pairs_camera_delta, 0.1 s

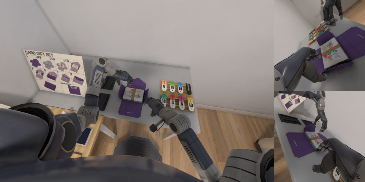R 74 116 613, -21 35 91, -42 -87 24, 61, tips 15 9 124, 21 84 125, 4 85 125, -12 86 121, -27 87 109. L -87 -48 726, 12 52 85, -99 2 13, 61, tips 15 -9 124, 21 -85 126, 4 -85 125, -12 -86 122, -27 -87 109. Base. Head 10 57. Camera 644, 0 -54 -84

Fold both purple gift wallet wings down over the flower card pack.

R: position x=+31 y=-12 z=+5 rotation rx=-2.1 ry=+0.4 rz=-6.8 grip=+1 thumb thumb_x=+0 thumb_y=+0 thumb_z=+0 index index_x=+0 index_y=+0 index_z=+0 middle middle_x=+0 middle_y=+0 middle_z=+0 ring ring_x=+0 ring_y=+0 ring_z=+0 little little_x=+0 little_y=+0 little_z=+0 | L: position x=-13 y=-6 z=-9 rotation rx=+0.4 ry=-2.5 rz=-2.0 grip=+1 thumb thumb_x=+0 thumb_y=+0 thumb_z=+0 index index_x=+0 index_y=+0 index_z=+0 middle middle_x=+0 middle_y=-1 middle_z=+0 ring ring_x=+0 ring_y=-1 ring_z=+0 little little_x=+0 little_y=+0 little_z=+0 | base forward=+0 left=+0 turn_left=+0.0
